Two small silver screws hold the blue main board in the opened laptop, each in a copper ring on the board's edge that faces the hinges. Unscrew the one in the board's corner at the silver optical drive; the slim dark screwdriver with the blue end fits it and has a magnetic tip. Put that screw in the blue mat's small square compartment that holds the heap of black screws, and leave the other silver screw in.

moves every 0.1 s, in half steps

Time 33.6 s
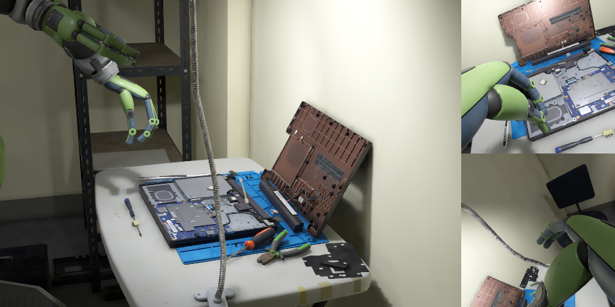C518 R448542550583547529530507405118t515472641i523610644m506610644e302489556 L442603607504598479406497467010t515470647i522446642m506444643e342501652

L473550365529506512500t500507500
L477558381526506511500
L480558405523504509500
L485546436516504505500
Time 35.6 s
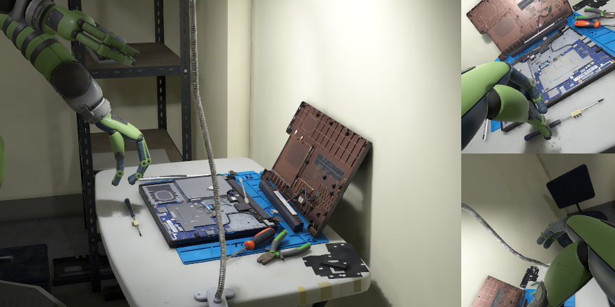C518 R448542550583547529530507405118t515472641i523610644m506610644e302489557 L438623586496600499405496470021t515477647i523442644m506441644e348520633

L516598526
L508586516
L502554508
hold
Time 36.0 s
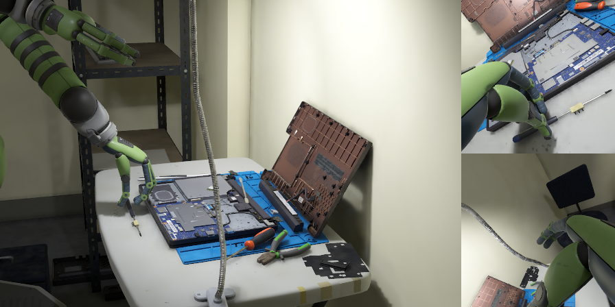C518 R448542550583547529530507405118t515472641i523610644m506610644e302489557 L440636589496600499405496470021t515477647i523442644m506441644e351526630

L499508503
hold
hold
hold
L498504501
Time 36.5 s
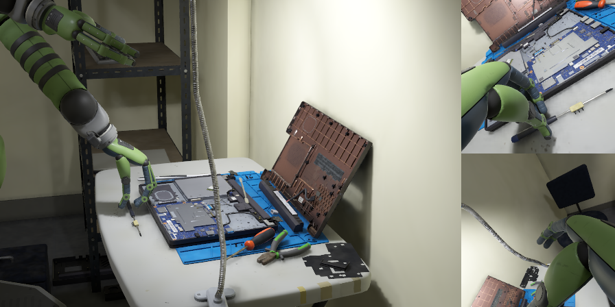C518 R448542550583547529530507405118t515472641i523610644m506610644e302489557 L440636589496600499405496470021t515477647i523442644m506441644e351527629

L497510504
L497514504
L499516503
L498514501
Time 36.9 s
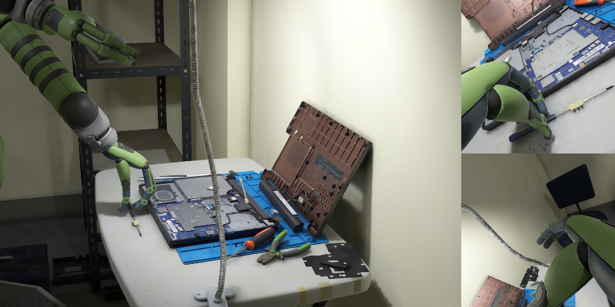C518 R448542550583547529530507405118t515472641i523610644m506610644e302489557 L440639589496600499405496470021t515477647i523442644m506441644e352528629

L498514501
L498512501
L498512501
L499510503
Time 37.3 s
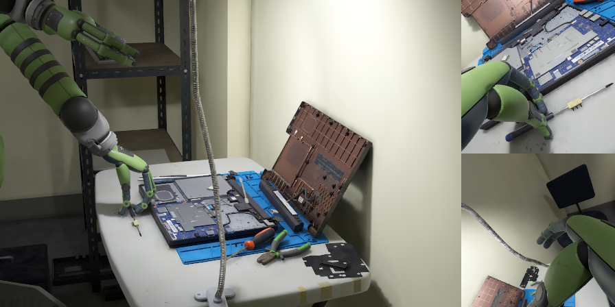C518 R448542550583547529530507405118t515472641i523610644m506610644e302489557 L440641589496600499405496471020t515477647i523442644m506443643e352529628

L499508503
L499506503
Lm500497502
Lm500496502
hold
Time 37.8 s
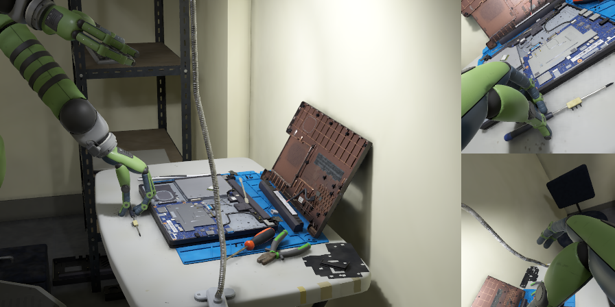C518 R448542550583547529530507405118t515472641i523610644m506610644e302489557 L440641589497600499405497470020t515477647i523442644m506443643e351530627

Lt500500499m500495501
hold
L502504504t500496500i500505500m500503501
L505504504t500495500
